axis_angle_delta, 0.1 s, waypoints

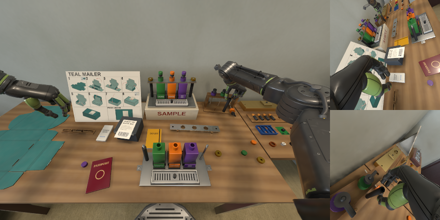R 651 -401 126, 1 -5 -100, 25 -97 5, 31, tips 15 24 124, 24 70 125, 6 71 125, -10 40 66, -21 39 59. L 399 399 237, 0 0 -100, -47 88 -1, 14, tips 15 -32 124, 23 -61 126, 7 -61 125, -10 -40 66, -21 -39 59. Base. Head 0 43. Camera 106 1 531, 73 0 -68, 0 -100 0

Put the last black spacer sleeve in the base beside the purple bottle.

right position: 0.0 0.0 -1.2; rotation: 0.63 -0.72 0.31 0.1; gripper: 2.3; thumb: 0.0 0.3 0.0; index: 0.0 -0.5 0.0; middle: 0.0 -0.5 0.0; ring: 0.0 0.1 0.0; little: 0.0 0.0 0.0
left position: 0.0 0.0 0.0; thumb: 0.0 0.0 0.0; index: 0.0 -0.1 0.0; middle: 0.0 -0.1 -0.1; ring: 0.0 0.0 0.0; little: 0.0 0.0 0.0
base: 0.0 0.0 0.0
head: 0.1 0.0
